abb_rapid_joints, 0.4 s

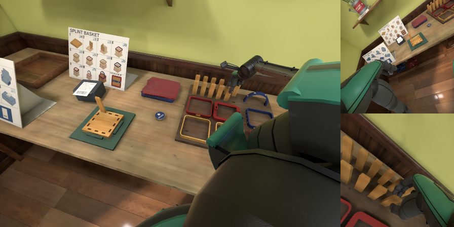R joints 113 111 -124 83 57 -46 49, 295 -744 103, -1 0 -100, 51 -86 0, 20, tips 15 29 124, 23 64 126, 6 64 126, -10 40 66, -22 39 59. L joints -14 94 58 87 119 -103 -37, 361 457 487, 0 1 -100, -66 75 1, 96, tips 15 12 123, 21 -106 124, 4 -106 125, -13 -107 122, -28 -104 102. Torso joints 311. Base. Head -44 45. Camera 85 -57 567, 47 -49 -73, -69 -72 4
T_ROB_R: MoveAbsJ [112.9,110.6,-123.6,83.0,56.7,-46.1,49.1], vmax, fine, tool0;
T_ROB_R: g_MoveTo 20.1;
T_ROB_R: Set_thumb [15.4,29.1,124.2];
T_ROB_R: Set_index [23.4,64.2,125.5];
T_ROB_R: Set_middle [6.4,64.3,125.6];
T_ROB_R: Set_ring [-9.8,40.2,66.2];
T_ROB_R: Set_little [-21.6,39.1,59.4];
T_ROB_L: MoveAbsJ [-13.8,93.6,57.8,86.6,118.9,-103.1,-36.6], vmax, fine, tool0;
T_ROB_L: g_MoveTo 96.0;
T_ROB_L: Set_thumb [15.0,12.0,123.1];
T_ROB_L: Set_index [21.1,-105.7,124.2];
T_ROB_L: Set_middle [4.0,-106.2,125.3];
T_ROB_L: Set_ring [-12.5,-106.9,121.5];
T_ROB_L: Set_little [-28.1,-104.4,102.2];
Set_torso [311.3];
Set_base [0.0,0.0,0.0];
Set_head [-43.8,44.6];

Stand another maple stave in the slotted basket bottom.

T_ROB_R: MoveAbsJ [112.9,110.7,-123.5,83.1,56.7,-46.2,49.1], vmax, fine, tool0;
T_ROB_R: g_MoveTo 5.0;
T_ROB_R: Set_thumb [15.5,36.0,124.3];
T_ROB_R: Set_index [23.5,54.7,125.7];
T_ROB_R: Set_middle [6.4,54.5,125.7];
T_ROB_R: Set_little [-21.4,39.1,59.5];
Set_base [0.0,0.1,0.0];
